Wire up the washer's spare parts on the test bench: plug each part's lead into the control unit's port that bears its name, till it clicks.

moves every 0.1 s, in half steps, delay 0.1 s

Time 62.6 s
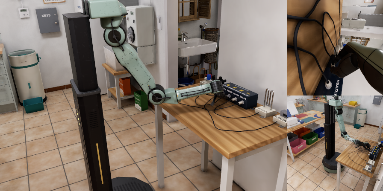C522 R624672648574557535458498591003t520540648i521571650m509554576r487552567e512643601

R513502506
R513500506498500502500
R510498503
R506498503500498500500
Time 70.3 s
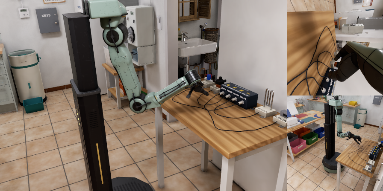C522 R585654630570564532458500591031t519522649i520591650m508553589r487548579e486653597

hold
hold
hold
hold
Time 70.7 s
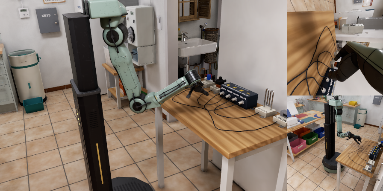C522 R585654630570564532458500591031t519522649i520591650m508553589r487548579e486653597

done
